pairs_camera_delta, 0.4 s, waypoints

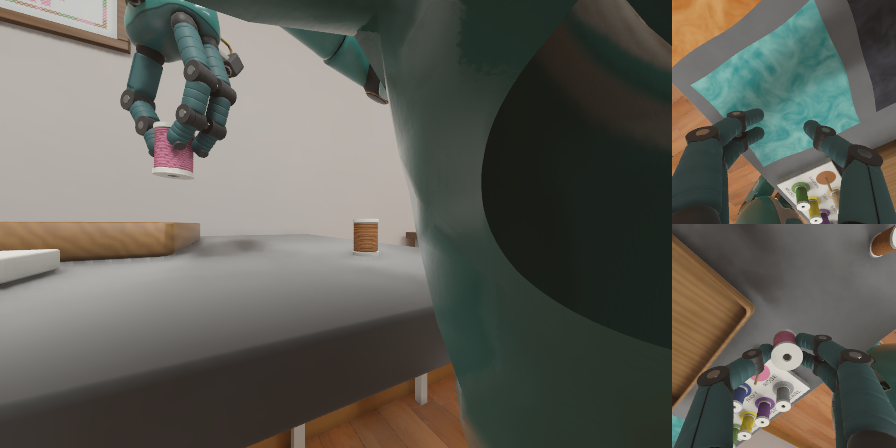R -154 -81 212, 1 100 -1, 95 -1 -31, 23, tips 0 -20 145, 12 21 146, -12 21 146. L -651 -83 -56, 0 100 1, 14 -1 99, 43, tips 0 31 145, 12 -30 146, -12 -30 147. Base. Head -43 0. Camera 38, 0 -100 0

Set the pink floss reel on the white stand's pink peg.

R: position x=-61 y=+0 z=-54 rotation rx=+0.5 ry=+0.5 rz=+0.5 grip=-14 thumb thumb_x=+0 thumb_y=+10 thumb_z=-3 index index_x=+0 index_y=-7 index_z=-3 middle middle_x=+0 middle_y=-7 middle_z=-3 | L: position x=+0 y=+0 z=+0 rotation rx=+0.1 ry=+0.0 rz=+0.0 grip=+1 thumb thumb_x=+0 thumb_y=+0 thumb_z=+0 index index_x=+0 index_y=+0 index_z=+0 middle middle_x=+0 middle_y=+0 middle_z=+0 | base forward=+0 left=+0 turn_left=+0.0
